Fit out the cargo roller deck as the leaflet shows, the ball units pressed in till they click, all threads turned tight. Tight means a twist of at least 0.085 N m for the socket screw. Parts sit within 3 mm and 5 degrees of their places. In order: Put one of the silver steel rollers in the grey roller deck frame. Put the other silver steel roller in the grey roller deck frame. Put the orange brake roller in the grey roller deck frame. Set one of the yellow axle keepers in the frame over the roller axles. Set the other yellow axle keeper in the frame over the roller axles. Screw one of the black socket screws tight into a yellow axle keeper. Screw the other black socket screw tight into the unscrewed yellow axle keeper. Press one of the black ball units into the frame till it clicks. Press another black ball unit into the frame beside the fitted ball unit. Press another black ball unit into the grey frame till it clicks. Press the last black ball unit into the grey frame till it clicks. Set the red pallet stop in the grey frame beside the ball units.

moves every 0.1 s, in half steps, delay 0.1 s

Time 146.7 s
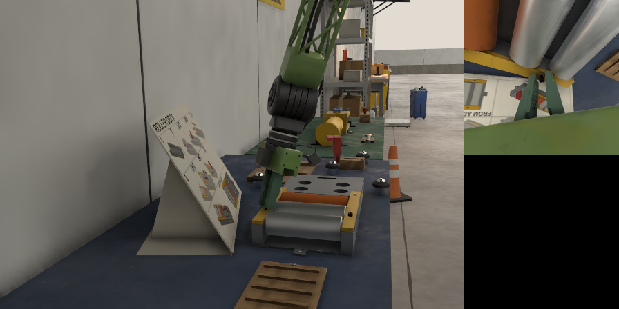C512 R515586495476597490538500407015e572421471

R501502499508500482500
R501502501508500482500
R501502501509500481500
R501502501508500482500
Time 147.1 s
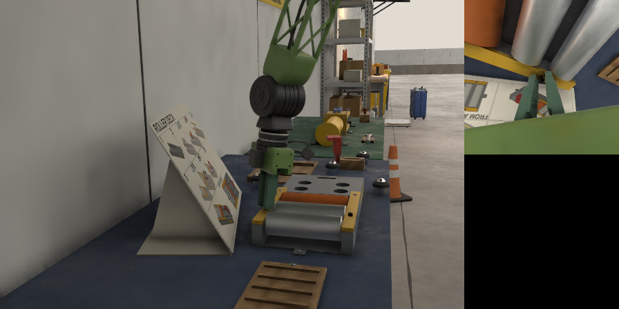C512 R515586495492600497538500408015e567422466

R501502501506500483500
R503500500505500490500
hold
R501498501501500499500
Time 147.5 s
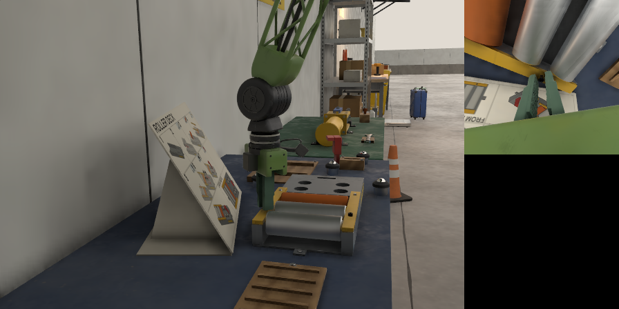C512 R515586495499600500538500408015e565423464

hold
hold
R500500500
R500500500500500500493
hold
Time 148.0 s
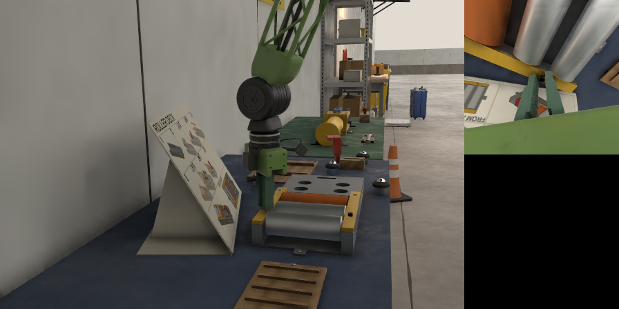C512 R515586495500600500538500408015e565423464

hold
hold
R500500500500506500497
R500500500500534500500
